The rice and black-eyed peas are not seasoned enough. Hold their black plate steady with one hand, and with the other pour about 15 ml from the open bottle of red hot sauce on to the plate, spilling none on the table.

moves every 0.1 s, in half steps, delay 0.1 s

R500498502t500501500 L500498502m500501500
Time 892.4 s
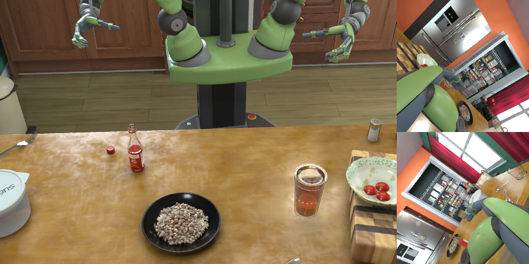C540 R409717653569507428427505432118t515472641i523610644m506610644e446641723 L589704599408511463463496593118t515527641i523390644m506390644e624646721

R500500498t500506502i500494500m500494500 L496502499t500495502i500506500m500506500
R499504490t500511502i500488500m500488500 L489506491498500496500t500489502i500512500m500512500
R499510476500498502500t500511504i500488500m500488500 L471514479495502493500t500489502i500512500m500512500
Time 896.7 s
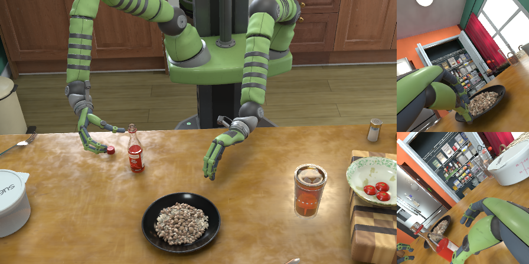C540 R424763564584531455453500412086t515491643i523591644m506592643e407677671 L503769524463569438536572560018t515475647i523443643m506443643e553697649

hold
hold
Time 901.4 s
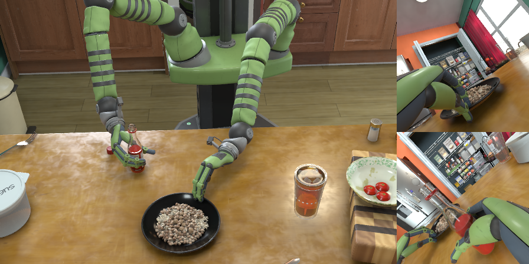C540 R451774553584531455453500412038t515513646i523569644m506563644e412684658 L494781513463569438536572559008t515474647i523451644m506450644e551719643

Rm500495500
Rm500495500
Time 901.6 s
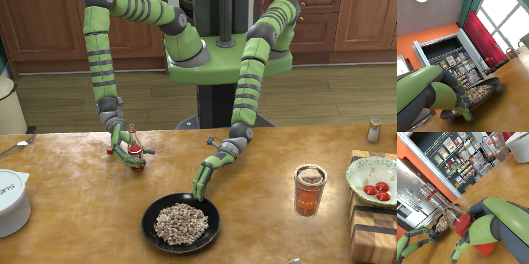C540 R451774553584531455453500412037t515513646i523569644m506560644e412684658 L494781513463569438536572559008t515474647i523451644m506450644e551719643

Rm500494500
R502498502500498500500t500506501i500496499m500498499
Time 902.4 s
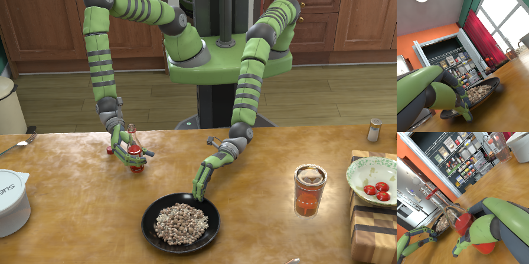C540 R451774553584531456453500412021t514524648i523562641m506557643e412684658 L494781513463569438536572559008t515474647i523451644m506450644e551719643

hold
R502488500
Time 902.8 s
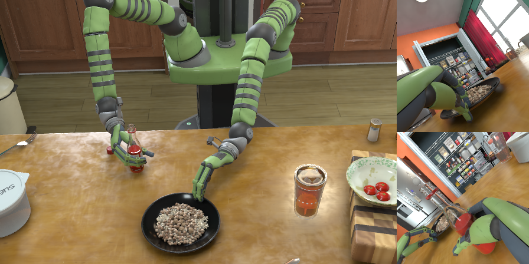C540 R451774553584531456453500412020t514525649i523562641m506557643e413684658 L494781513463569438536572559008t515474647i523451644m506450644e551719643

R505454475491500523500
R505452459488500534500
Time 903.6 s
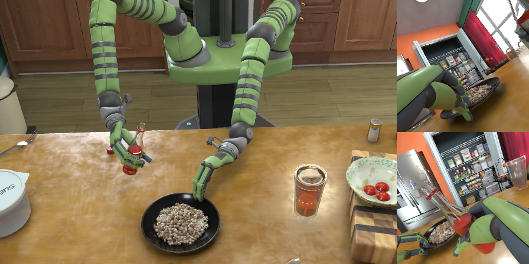C540 R451765536568555451459472413021t514524648i523563641m507557643e422680654 L494781513463569438536572559008t515474647i523451644m506450644e551719643

R506490402486500546500
R505494401486500544500
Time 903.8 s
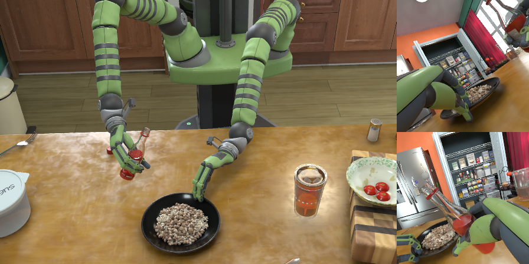C540 R451765528561561449463464414021t514524648i523563641m507557643e426682650 L494781513463569438536572559008t515474647i523451644m506450644e551719643

R505496399485500544500
R505498399485500542500e549552439
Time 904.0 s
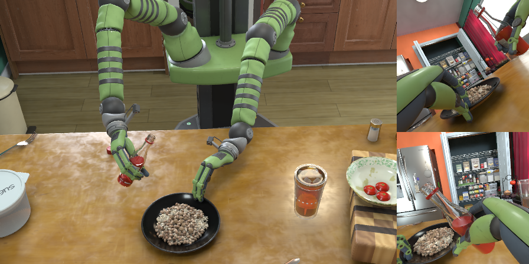C540 R451765520553566446468457416021t514524648i523563641m507557643e430685645 L494781513463569438536572559008t515474647i523451644m506450644e551719643

R505500399486500544500e551558439
R503502399485500542500e551566439
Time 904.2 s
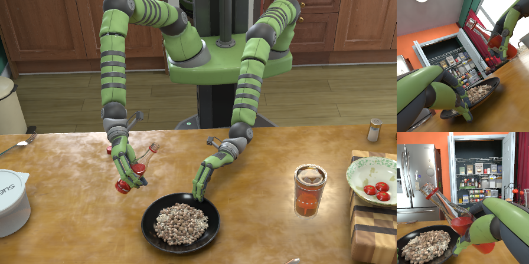C540 R451765511545569444474450417021t515524648i523563641m507557643e433689641 L494781513463569438536572559008t515474647i523451644m506450644e551719643

R501506399486502544500e555574439
R501506401484500544500
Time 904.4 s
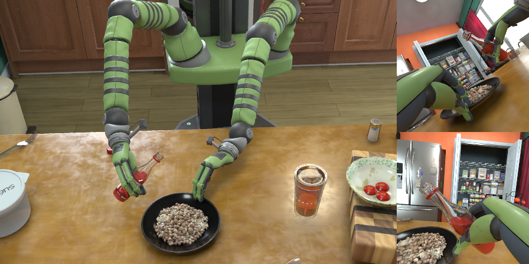C540 R451766502537572442481444419021t515524648i523563641m507557643e438694636 L494781513463569438536572559008t515474647i523451644m506450644e551719643

R502508405484500544500
R501508413485500542500
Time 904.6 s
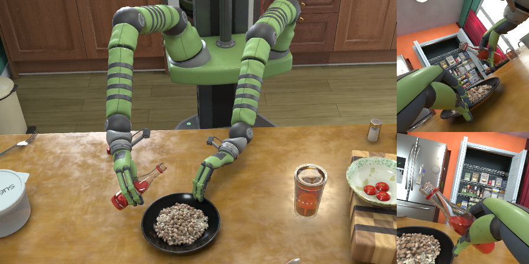C540 R450767494528574439488439421021t515524648i523563641m507557643e442701632 L494781513463569438536572559008t515474647i523451644m506450644e551719643

R502510423485500540500t503529496i498484496m499488495
R500508437488502536500
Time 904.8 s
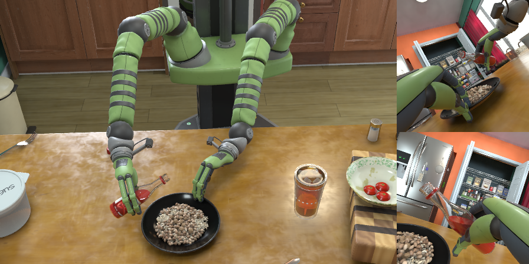C540 R450768487520574436495435424021t515524648i523563641m507557643e446707628 L494781513463569438536572559008t515474647i523451644m506450644e551719643

R500506454490500530500
R500502470493500521500
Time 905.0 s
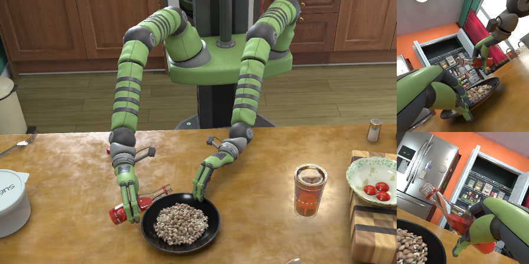C540 R449769482514574434501433426023t515523648i523563642m506557643e448711626 L494781513463569438536572559008t515474647i523451644m506450644e551719643

R500502482494500515500
hold
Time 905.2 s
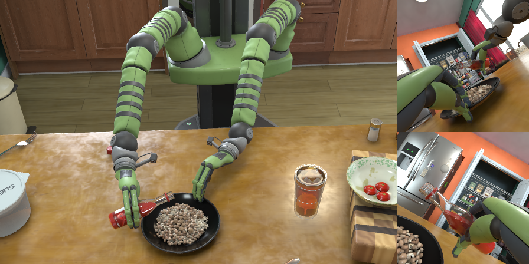C540 R449769478508573432506432427023t515523648i523564642m506557643e450717624 L494781513463569438536572559008t515474647i523451644m506450644e551719643

R502498498
hold
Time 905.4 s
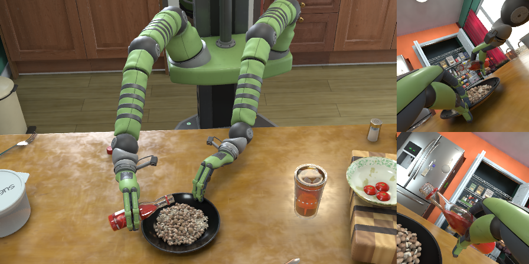C540 R449770477506573431508431428023t515523648i523564642m506557643e451718624 L494781513463569438536572559008t515474647i523451644m506450644e551719643

hold
hold
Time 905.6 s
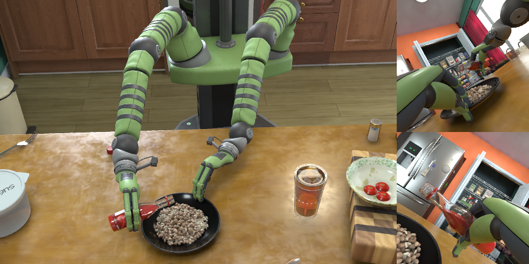C540 R449770477506572431508431428023t515523648i523564642m506557643e451718624 L494781513463569438536572559008t515474647i523451644m506450644e551719643

Rt504530497i498484496m499488496
hold
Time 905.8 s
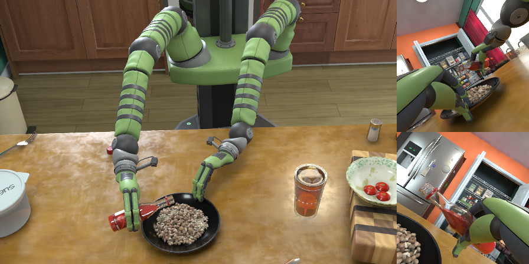C540 R449770477506572431508431428023t515523648i523564642m506557643e451718624 L494781513463569438536572559008t515474647i523451644m506450644e551719643

hold
hold
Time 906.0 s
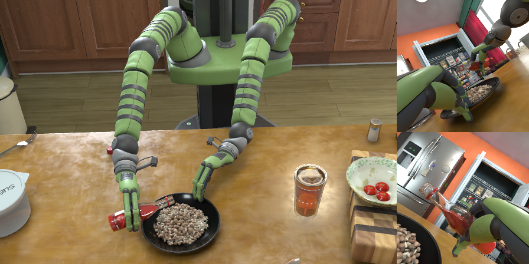C540 R449770477506572431508431428023t515523648i523564642m506557643e451718624 L494781513463569438536572559008t515474647i523451644m506450644e551719643

R503496506
hold
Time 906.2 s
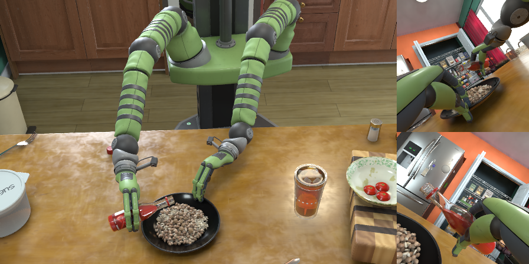C540 R449770477506572431508431428023t516523648i523564642m506557643e451718624 L494781513463569438536572559008t515474647i523451644m506450644e551719643

hold
hold
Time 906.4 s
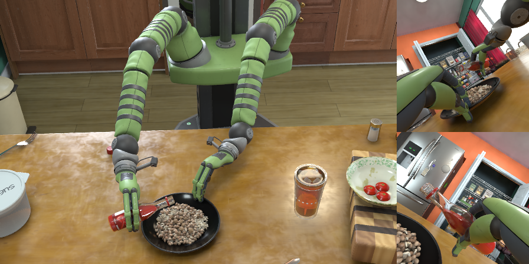C540 R449770477506572431508431428023t516523648i523564642m506557643e451718624 L494781513463569438536572559008t515474647i523451644m506450644e551719643

hold
hold
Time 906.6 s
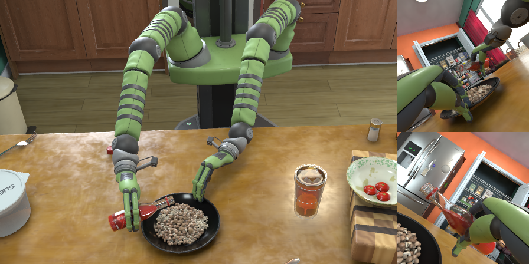C540 R449770477506572431508431428023t516523648i523564642m506557643e451718624 L494781513463569438536572559008t515474647i523451644m506450644e551719643

hold
hold
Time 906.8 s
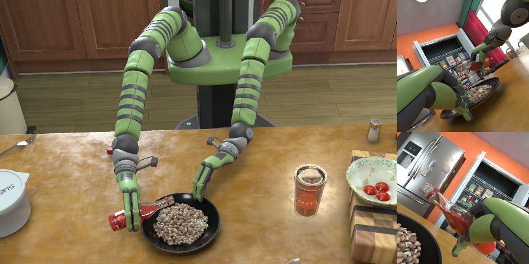C540 R449770477506572431508431428023t516523648i523564642m506557643e451718624 L494781513463569438536572559008t515474647i523451644m506450644e551719643

R501494504498500502500
R501494504499500506500t502529497m500489496
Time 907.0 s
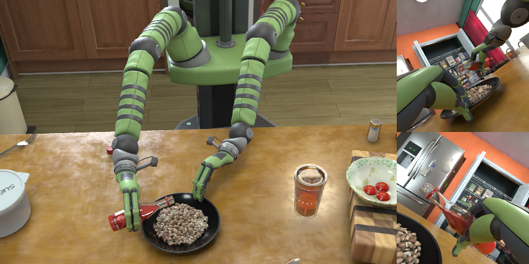C540 R449770477506572431508431428023t516523648i523564642m506557643e451718624 L494781513463569438536572559008t515474647i523451644m506450644e551719643

R501496504497500510500
R501496504496500513500
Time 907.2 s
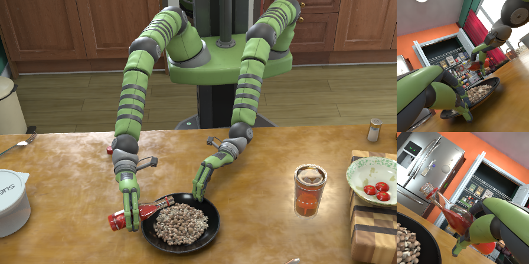C540 R448770477505572431509431428022t515524648i523564642m506557643e451718624 L494781513463569438536572559008t515474647i523451644m506450644e551719643

R501496504495500511500
R501496504497500510500
